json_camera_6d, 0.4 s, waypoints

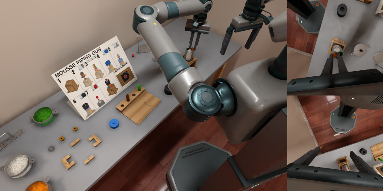R 452 -231 907, 3 61 79, -96 24 -15, 128. L 297 -292 1115, 1 61 79, -95 -23 19, 17. Base. Camera 888, -3 -61 -79
{"right": {"position": [0.452, -0.231, 0.907], "rotation": [0.286, 0.752, -0.594, -0.958, 0.244, -0.152], "gripper": 0.128}, "left": {"position": [0.297, -0.292, 1.115], "rotation": [-0.298, 0.757, -0.582, -0.955, -0.229, 0.191], "gripper": 0.017}, "base": [0.000, 0.000, 0.000]}

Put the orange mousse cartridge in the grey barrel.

{"right": {"position": [0.452, -0.231, 0.907], "rotation": [0.286, 0.753, -0.593, -0.958, 0.245, -0.151], "gripper": 0.128}, "left": {"position": [0.297, -0.292, 1.114], "rotation": [-0.298, 0.756, -0.583, -0.955, -0.228, 0.193], "gripper": 0.027}, "base": [0.000, 0.000, 0.000]}
